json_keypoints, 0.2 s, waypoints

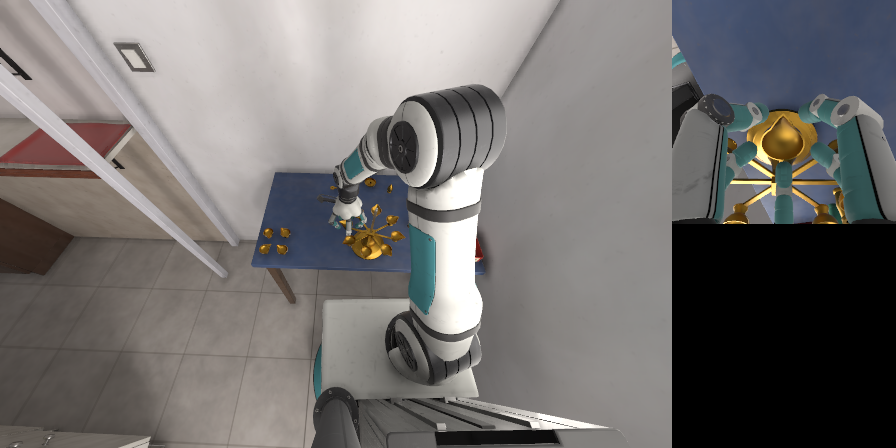R 491 135 125, -1 -4 -100, 34 -94 3, 57, tips 0 -37 147, 34 -11 147, 21 30 146, -22 30 147, -35 -11 147. Base. Camera 13 187 845, 55 -1 -84, -1 -100 0
{"arm": {"points": [492.3, 139.9, 244.5, 477.8, 171.5, 123.3, 504.2, 98.8, 125.9], "thumb": [0.0, -36.6, 147.0], "index": [34.4, -11.4, 146.9], "middle": [21.1, 29.7, 146.4], "ring": [-21.8, 29.9, 146.8], "little": [-34.5, -11.4, 146.7]}, "base": [0.0, 0.0, 0.000]}

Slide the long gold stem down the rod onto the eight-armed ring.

{"arm": {"points": [492.2, 139.9, 248.6, 477.8, 171.7, 127.3, 504.3, 98.6, 130.0], "thumb": [0.0, -36.8, 146.9], "index": [34.9, -11.5, 146.8], "middle": [21.5, 30.1, 146.4], "ring": [-21.5, 30.0, 146.7], "little": [-34.7, -11.5, 146.7]}, "base": [0.0, -0.1, 0.000]}
